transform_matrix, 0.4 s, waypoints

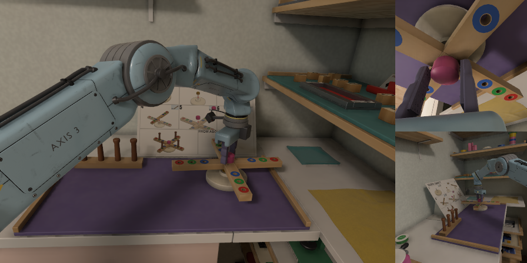R 571 -463 88, 1 1 -100, 80 -60 0, 42. Camera -78 -294 418, 92 -9 -38, -8 -100 5
matrix: 0.601 0.799 0.010 0.571 0.799 -0.602 0.009 -0.463 0.013 0.003 -1.000 0.088; gripper: 0.042

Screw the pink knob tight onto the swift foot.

matrix: 0.310 0.951 0.008 0.572 0.951 -0.310 0.004 -0.456 0.006 0.006 -1.000 0.088; gripper: 0.029
